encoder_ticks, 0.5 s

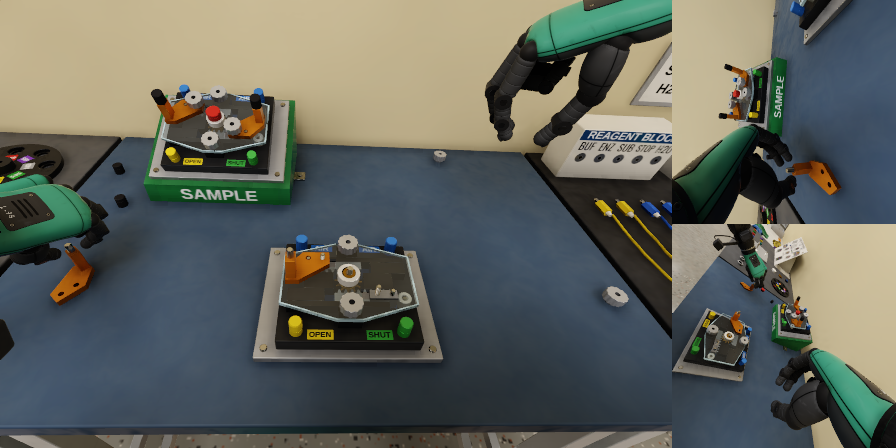R joints 141 90 -97 117 112 -80 -20, 429 -309 226, 11 -7 -99, 63 77 1, 20, tips 15 29 125, 23 65 125, 7 64 125, -10 40 66, -21 39 59. L joints 52 65 -41 129 44 -63 -6, 536 211 55, 48 34 -81, -61 79 -3, 20, tips 15 -30 123, 23 -64 124, 6 -66 124, -10 -40 65, -21 -39 59. Torso joints 181. Base. Head -16 32. Camera 176 -24 379, 69 -23 -69, -26 -96 6
3650,3067,944,3384,3323,1138,1817,20,15,29,125,23,65,125,7,64,125,-10,40,66,-21,39,59,2639,2790,1585,3519,2546,1326,1977,20,15,-30,123,23,-64,124,6,-66,124,-10,-40,65,-21,-39,59,181,0,0,2048,1870,2411

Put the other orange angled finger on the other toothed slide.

3674,3163,835,3288,3302,1123,1750,20,15,29,125,23,64,125,7,64,125,-10,40,66,-21,39,59,2647,2795,1577,3519,2548,1330,1981,27,15,-26,124,23,-67,125,6,-68,125,-10,-40,66,-21,-39,59,181,0,0,2048,1868,2411
